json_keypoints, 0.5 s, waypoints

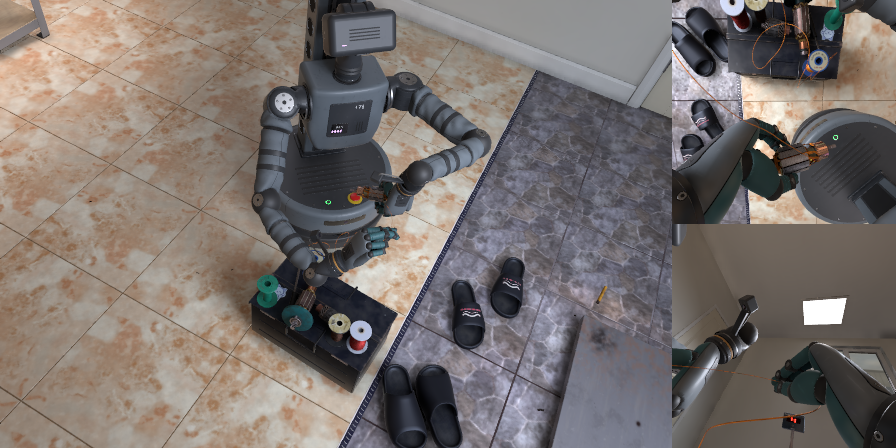R 507 -4 483, 0 100 2, 12 -2 99, 0, tips 17 45 125, 26 50 125, 7 48 126, -10 43 56, -22 42 51. L 311 49 406, -83 3 -56, -55 16 82, 35, tips 15 -23 124, 24 -73 126, 6 -71 126, -10 -43 56, -22 -42 51. Camera 1254 -508 1595, -57 26 -78, 29 95 11
{"right": {"points": [506.4, -124.2, 480.3, 505.4, -4.0, 473.4, 507.7, -4.5, 493.2], "thumb": [16.7, 44.5, 125.0], "index": [25.7, 49.7, 125.4], "middle": [7.0, 47.6, 125.9], "ring": [-9.8, 42.6, 55.6], "little": [-22.1, 42.1, 50.9]}, "left": {"points": [411.0, 46.2, 472.8, 296.6, 53.8, 428.3, 326.4, 45.0, 383.5], "thumb": [15.3, -22.6, 124.3], "index": [23.7, -73.3, 125.5], "middle": [5.8, -71.0, 125.7], "ring": [-10.3, -43.2, 55.7], "little": [-22.0, -41.8, 51.1]}}

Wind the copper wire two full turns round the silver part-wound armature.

{"right": {"points": [520.3, -123.4, 467.8, 509.2, -3.6, 473.6, 513.1, -5.9, 493.2], "thumb": [16.1, 56.8, 120.7], "index": [22.2, 41.9, 122.3], "middle": [5.8, 41.5, 122.5], "ring": [-9.9, 42.0, 55.9], "little": [-21.5, 41.3, 51.2]}, "left": {"points": [412.7, 23.4, 483.4, 300.5, 30.6, 436.8, 321.0, 24.1, 403.4], "thumb": [18.4, -53.4, 114.2], "index": [22.3, -54.5, 120.5], "middle": [6.3, -57.1, 120.8], "ring": [-10.6, -42.6, 56.0], "little": [-21.3, -40.9, 51.9]}}
